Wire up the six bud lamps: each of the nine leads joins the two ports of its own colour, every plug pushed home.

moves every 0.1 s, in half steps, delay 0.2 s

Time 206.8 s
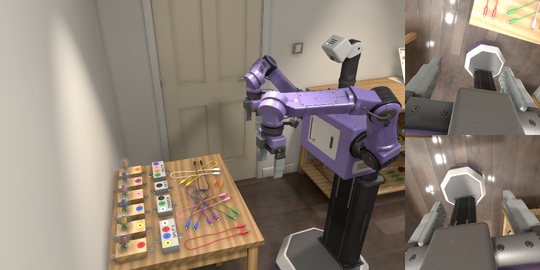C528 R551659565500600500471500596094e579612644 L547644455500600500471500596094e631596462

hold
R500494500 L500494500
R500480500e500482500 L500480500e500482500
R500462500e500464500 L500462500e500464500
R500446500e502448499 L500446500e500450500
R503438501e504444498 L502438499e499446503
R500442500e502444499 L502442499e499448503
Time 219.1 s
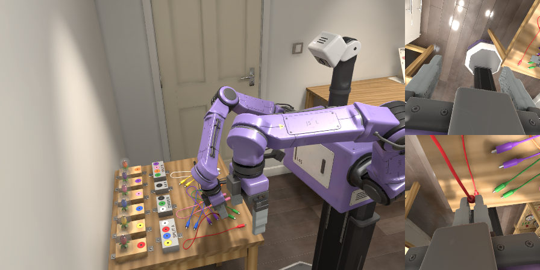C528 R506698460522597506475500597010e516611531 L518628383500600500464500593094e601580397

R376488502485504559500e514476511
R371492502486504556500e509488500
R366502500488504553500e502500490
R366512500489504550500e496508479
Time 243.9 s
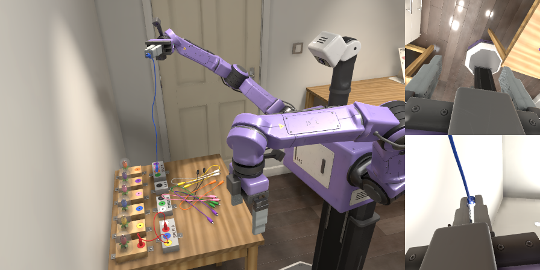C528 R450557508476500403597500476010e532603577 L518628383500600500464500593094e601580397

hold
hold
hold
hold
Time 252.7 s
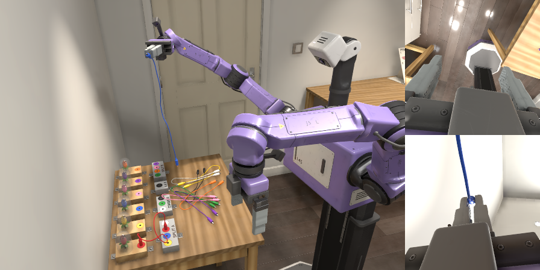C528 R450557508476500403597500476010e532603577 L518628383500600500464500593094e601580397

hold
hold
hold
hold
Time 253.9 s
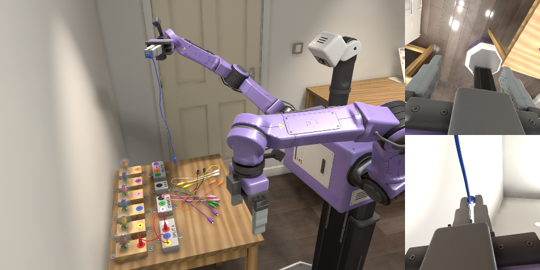C528 R450557508476500403597500476010e532603577 L518628383500600500464500593094e601580397

hold
hold
hold
hold
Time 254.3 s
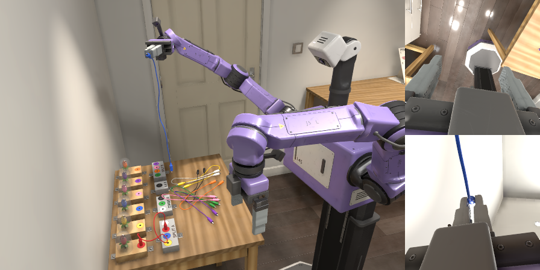C528 R450557508476500403597500476010e532603577 L518628383500600500464500593094e601580397

hold
hold
hold
hold
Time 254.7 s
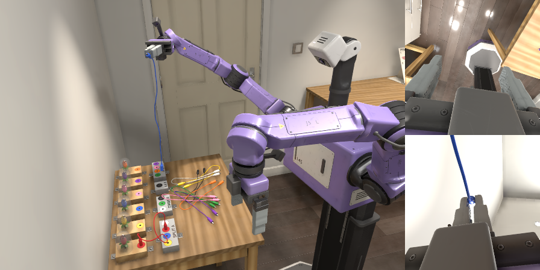C528 R450557508476500403597500476010e532603577 L518628383500600500464500593094e601580397

hold
hold
hold
hold
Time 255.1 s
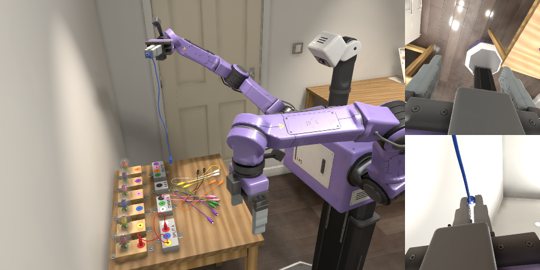C528 R450557508476500403597500476010e532603577 L518628383500600500464500593094e601580397

hold
hold
hold
hold
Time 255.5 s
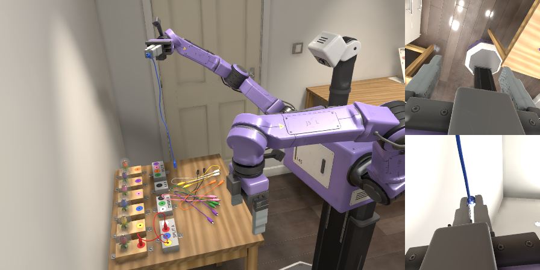C528 R450557508476500403597500476010e532603577 L518628383500600500464500593094e601580397

hold
hold
hold
hold
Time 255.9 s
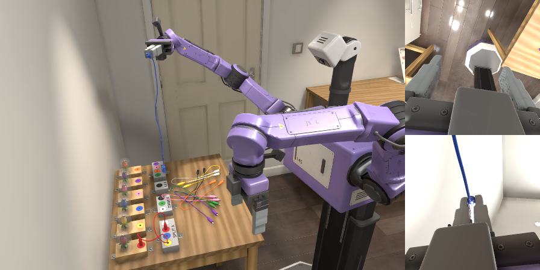C528 R450557508476500403597500476010e532603577 L518628383500600500464500593094e601580397

hold
hold
hold
hold
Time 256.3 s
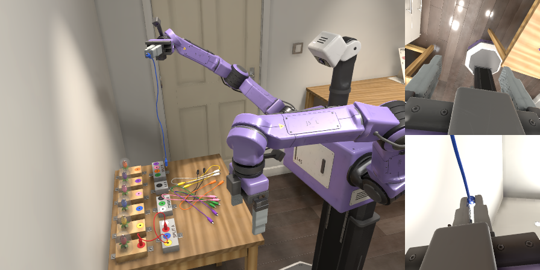C528 R450557508476500403597500476010e532603577 L518628383500600500464500593094e601580397

hold
hold
hold
hold
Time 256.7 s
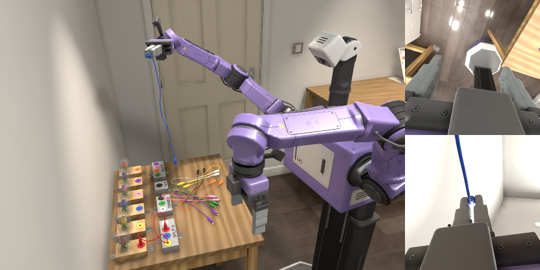C528 R450557508476500403597500476010e532603577 L518628383500600500464500593094e601580397

hold
hold
hold
hold
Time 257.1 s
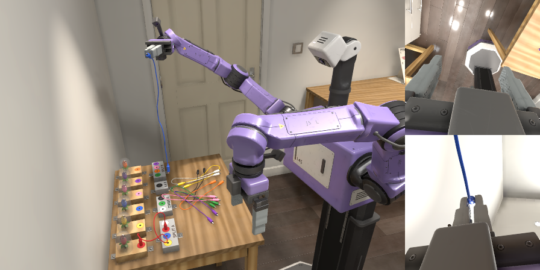C528 R450557508476500403597500476010e532603577 L518628383500600500464500593094e601580397

hold
hold
R521500483500496500500
R544502462500490500500
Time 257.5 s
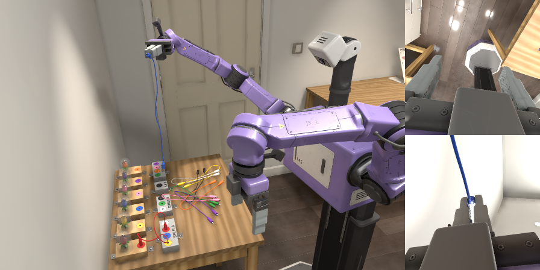C528 R450557508476500403597500476010e532603577 L518628383500600500464500593094e601580397

R573506441500484500500e513510527
R595510426501478502500e511512526
R607514415503474501500e512512523
R615520412504472500500
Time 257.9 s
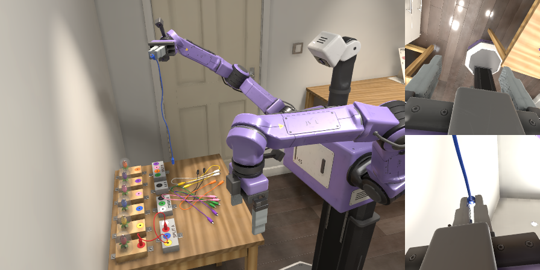C528 R458558501482500402598500482010e534605581 L518628383500600500464500593094e601580397

R616526411504470500500
R619530412504468500500
R619538416507466501500
R618548423510464502500
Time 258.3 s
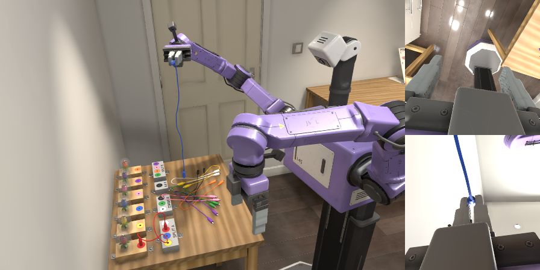C528 R477562486498502400600500498010e536605583 L518628383500600500464500593094e601580397

R614564432514462502500
R606578443517460503500
R591594454522458504500e479510484
R576608464527456509500
